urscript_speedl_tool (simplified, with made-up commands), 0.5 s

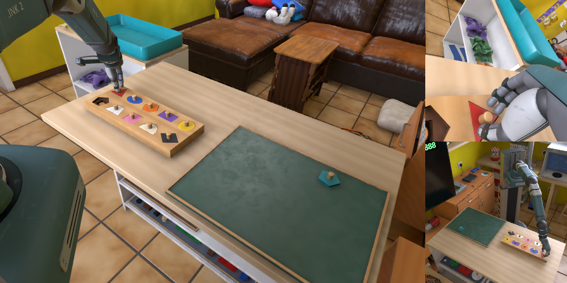R -325 498 894, 4 100 1, -14 -1 99, 26, tips 15 26 125, 23 68 125, 6 66 125. Base. Camera 559, 3 64 77, 100 -5 0

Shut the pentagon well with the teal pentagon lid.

speedl(in_tool([-0.134, -0.103, -0.039, 0.02, 0.04, 0.26]), a=5)
rq_move(192)
set_thumb([0.000, 0.000, 0.000])
set_index([0.000, -0.003, 0.001])
set_middle([0.000, 0.000, 0.000])
set_base([0.000, 0.000, 0.000])
